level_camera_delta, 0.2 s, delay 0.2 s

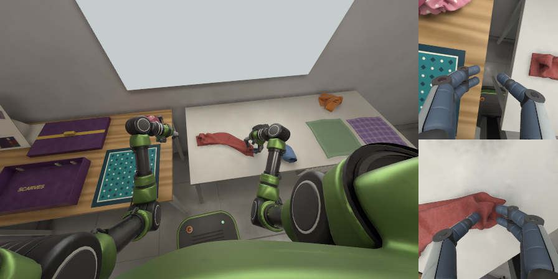R 254 756 428, -3 100 2, 77 3 -63, 27, tips 0 -23 146, 12 22 146, -12 22 146. L -222 661 434, -6 95 31, 98 0 20, 30, tips 0 24 145, 12 -23 146, -12 -23 147. Base. Head -11 57. Camera 1589, 0 84 54, 100 0 0

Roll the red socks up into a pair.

R498513500500500500499t500500500i500499500m500500500 L428496459509500502501t500500500i500500500m500500500 B500500500
